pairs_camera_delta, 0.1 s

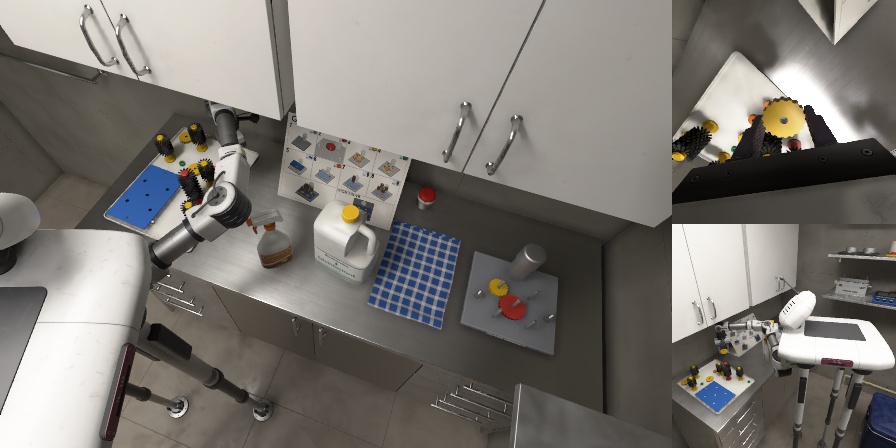R -332 -236 1280, -2 51 86, 58 71 -40, 54. Base. Camera 1124, 3 -53 -85

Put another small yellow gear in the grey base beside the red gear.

position x=+0 y=+0 z=+0 rotation rx=+0.0 ry=+0.0 rz=+0.1 grip=-10 | base forward=-1 left=-3 turn_left=-0.2
